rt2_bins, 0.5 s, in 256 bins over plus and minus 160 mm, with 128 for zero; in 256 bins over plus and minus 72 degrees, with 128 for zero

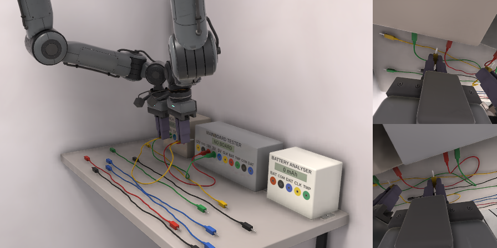R 412 31 102, 10 -3 -99, -39 -92 -1, 10. L 453 151 82, 9 -4 -99, -27 -96 2, 10. Base. Camera -577 -779 476, 75 61 -25, 63 -78 1

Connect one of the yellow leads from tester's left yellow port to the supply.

0 146 132 103 128 129 136 255 140 125 118 128 128 126 255 128 128 128
